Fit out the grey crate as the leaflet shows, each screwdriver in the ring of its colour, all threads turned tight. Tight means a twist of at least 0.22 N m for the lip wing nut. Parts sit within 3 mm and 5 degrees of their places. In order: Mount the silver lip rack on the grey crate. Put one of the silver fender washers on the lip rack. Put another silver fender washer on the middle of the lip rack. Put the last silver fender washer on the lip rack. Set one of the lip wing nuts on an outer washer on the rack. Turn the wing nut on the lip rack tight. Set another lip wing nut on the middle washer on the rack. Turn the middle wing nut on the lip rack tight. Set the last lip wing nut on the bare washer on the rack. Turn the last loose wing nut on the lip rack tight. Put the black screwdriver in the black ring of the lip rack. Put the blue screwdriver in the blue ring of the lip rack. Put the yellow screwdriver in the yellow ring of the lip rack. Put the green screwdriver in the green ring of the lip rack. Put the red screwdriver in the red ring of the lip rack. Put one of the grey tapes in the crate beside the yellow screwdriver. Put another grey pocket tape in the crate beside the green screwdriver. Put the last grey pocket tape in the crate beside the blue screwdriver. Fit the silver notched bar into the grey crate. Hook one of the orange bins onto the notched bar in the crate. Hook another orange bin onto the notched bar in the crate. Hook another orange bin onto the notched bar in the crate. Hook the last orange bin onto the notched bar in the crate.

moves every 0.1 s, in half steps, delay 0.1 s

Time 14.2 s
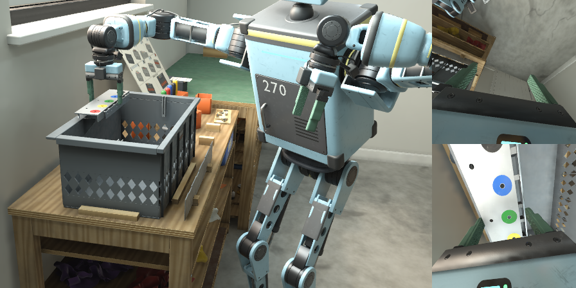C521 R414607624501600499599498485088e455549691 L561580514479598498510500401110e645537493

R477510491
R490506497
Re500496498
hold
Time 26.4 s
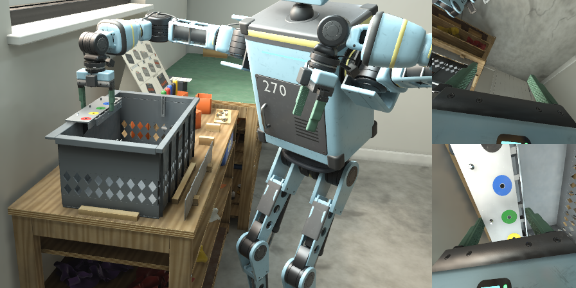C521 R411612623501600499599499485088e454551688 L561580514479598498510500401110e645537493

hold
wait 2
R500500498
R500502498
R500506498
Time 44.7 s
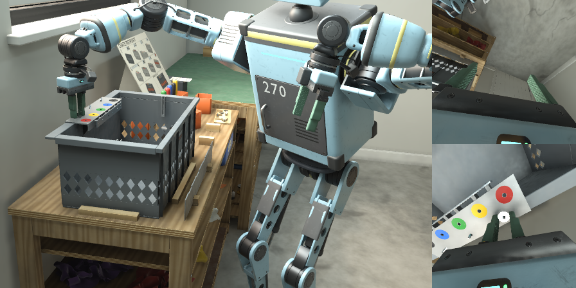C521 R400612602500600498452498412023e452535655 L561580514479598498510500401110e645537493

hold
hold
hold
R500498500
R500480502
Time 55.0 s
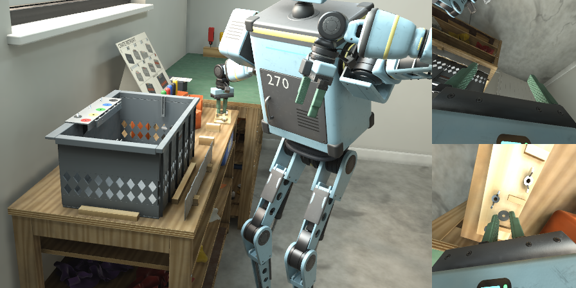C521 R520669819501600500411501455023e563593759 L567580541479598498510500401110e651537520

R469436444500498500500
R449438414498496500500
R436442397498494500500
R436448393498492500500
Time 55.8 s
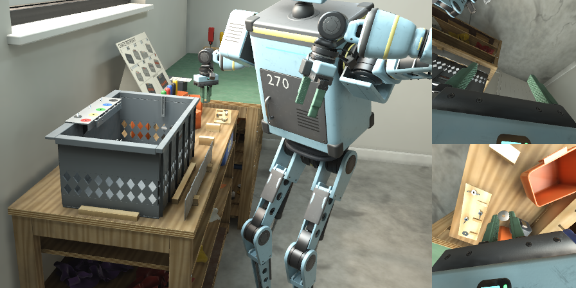C521 R496644779500600500416501446023e569588759 L567580541479598498510500401110e651537520

R433452390498488500500
R434452392498488500500
R434450392498490500500
R434450392498490500500
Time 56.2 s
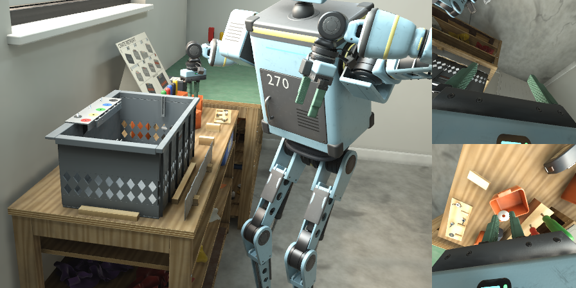C521 R483635759500600500420500440023e561588762 L567580541479598498510500401110e651537520

R432452392500490500500
R434452392500490500500e390470520
R434452392498490500500e383458515
R433452390498488500500e375466502
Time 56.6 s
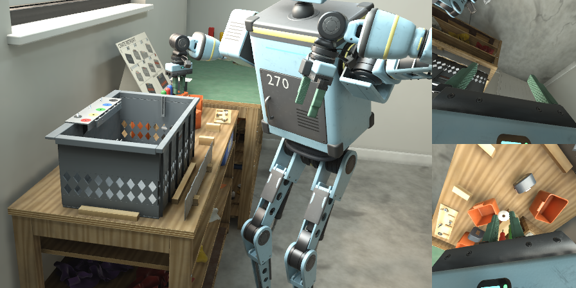C521 R467623732501600499425500433023e533583767 L567580541479598498510500401110e651537520

R434452392498488500500e369470487
R434452392500490502500
R434454392500490500500
R431454390498490500500
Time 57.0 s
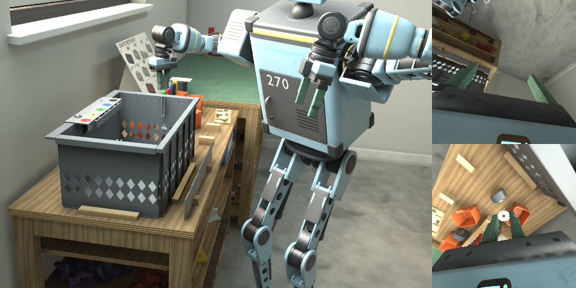C521 R452612709501600499431500427023e504575762 L567580541479598498510500401110e651537520

R431464390498490500500
R433472388498488502500
R431478386498488502500
R429484386500490502500
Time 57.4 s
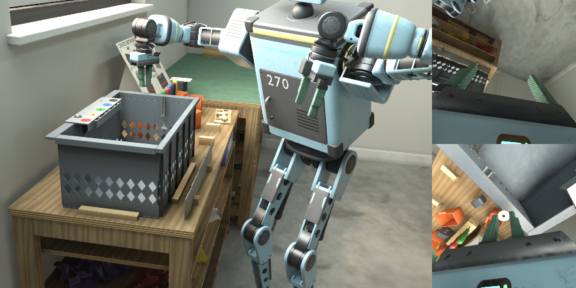C521 R437606685501600499437499422023e480562747 L567580541479598498510500401110e651537520

R429488384500490500500
R428490382498488500500
R429490384498488502500
R429490384498488502500e448458376 Le502500500
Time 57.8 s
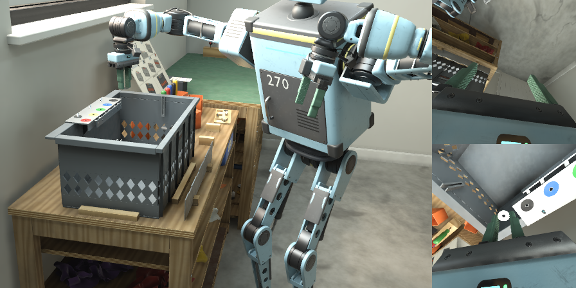C521 R424603663501600499443500418023e467550730 L567580541479598498510500401110e651537520

R429494384498488502500e457474368
R429500384498490500500e466486359
R434506394498492500500
R447514414
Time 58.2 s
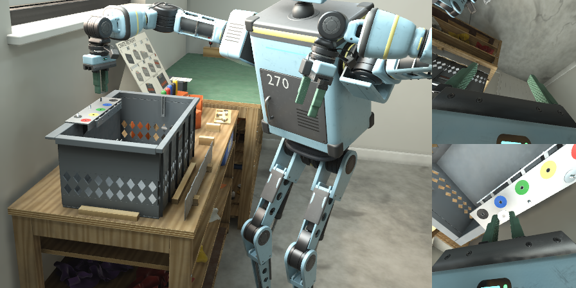C521 R407602635502600498449499414023e456543694 L567580541479598498510500401110e651537520

R463520444
R481526474500498502500
R491520493
hold
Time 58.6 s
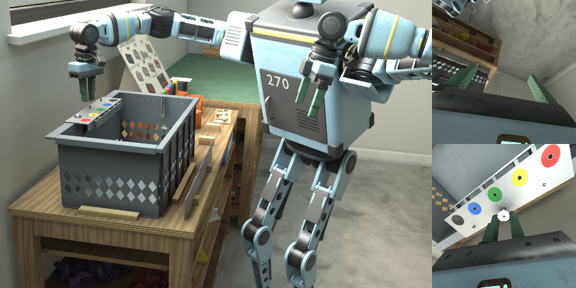C521 R402606627501600498451499413023e456546682 L567580541479598498510500401110e651537520

R498502502
hold
R500502500
R504504498
R506506497
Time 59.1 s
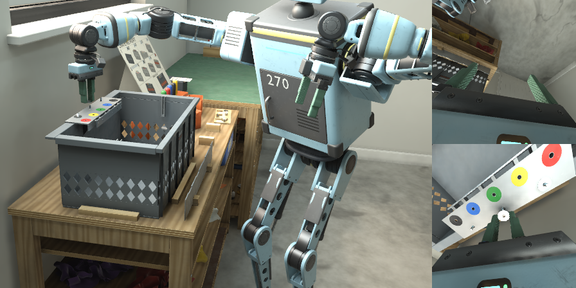C521 R402607627501600498451499413023e456546682 L567580541479598498510500401110e651537520

R506508497
R506508497
R504508498
R500510498
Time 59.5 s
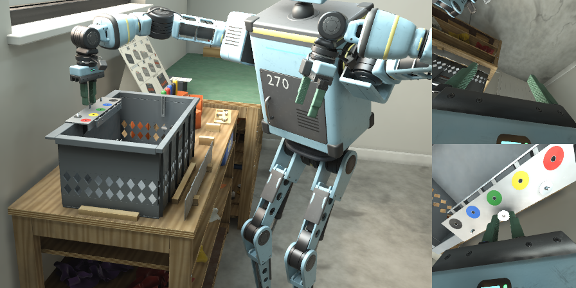C521 R403608626501600498451499413023e456546682 L567580541479598498510500401110e651537520

R500512500
R500512500
R500512500
R500510500
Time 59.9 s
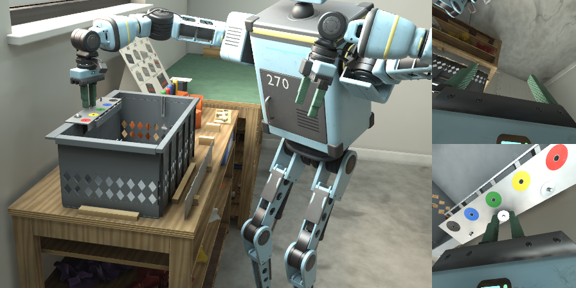C521 R403611626501600498451499413023e455548682 L567580541479598498510500401110e651537520

R500510500
R500510500
R500500500
hold
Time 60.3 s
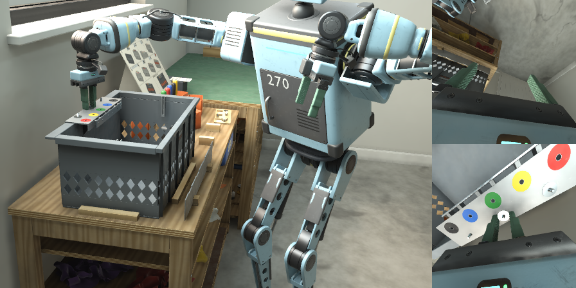C521 R403612626500600498451499413023e455548682 L567580541479598498510500401110e651537520

hold
hold
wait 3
R500500500500500500511
hold
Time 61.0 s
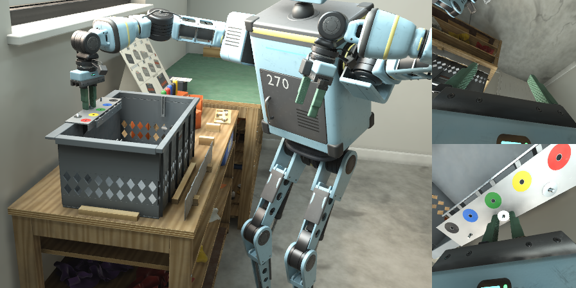C521 R403612626501600498451499413023e455548682 L567580541479598498510500401110e651537520

hold
hold
R500498500
R502478504
R505456511
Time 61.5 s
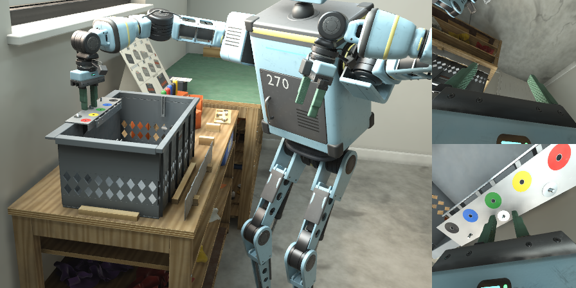C521 R403611626501600498451499413034e455547683 L567580541479598498510500401110e651537520

R523454541
R544466577500498500500
R560482603500496500500
R567494614500494498500
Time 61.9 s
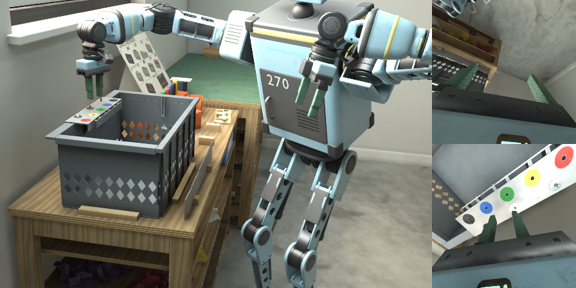C521 R408603635500600498451499413034e456543695 L567580541479598498510501401110e651537520

R572504618502494498500e536530639
R572506618502492498500
R569508616500492500500
R572508618500492500500
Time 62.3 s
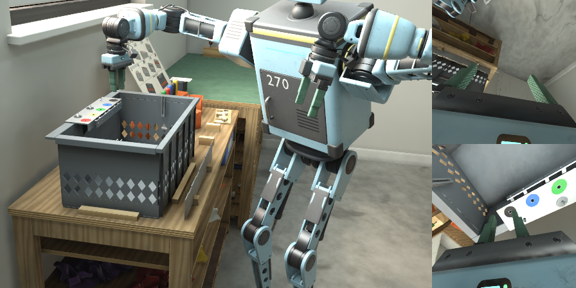C521 R425603662500600498456499410034e467551731 L567580541479598498510500401110e651538520

R572510620502492498500
R570512618502492498500e584578592
R570516618502492498500e595578583
R569522616502492498500e604576571
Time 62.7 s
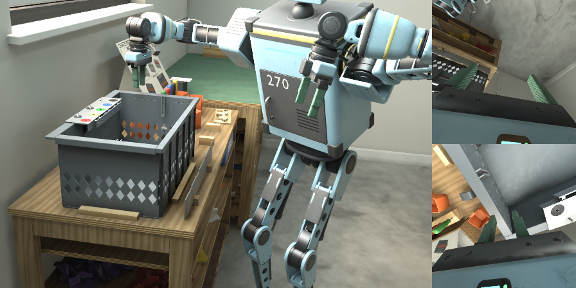C521 R438605684500600498461498408034e481563748 L567580541479598498510500401110e651537520

R569532614502492498500e615558566
R569536616502492498500e627542560
R567540614502492498500e631538548
R567542612500492500500e635538533
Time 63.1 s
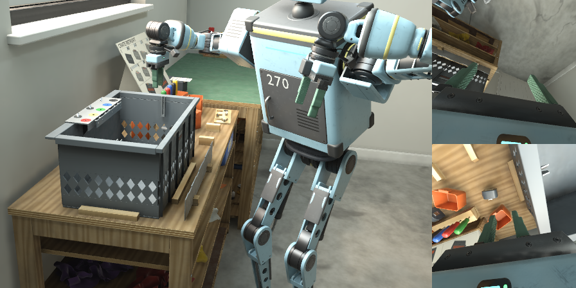C521 R455613712500600499467499406034e512579764 L567580541479598498510500401110e651537520

R567544610500492500500
R567544610502492498500
R565544611502492500500
R564544609502492500500
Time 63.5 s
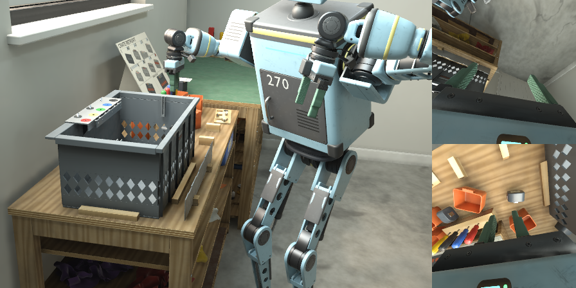C521 R470622736500600499473499404034e541584767 L567580541479598498510500401110e651537520

R567544610500492498500
R564542609500492500500e590504480
R565544611502492500500e582512475
R564544609502492500500e570504477
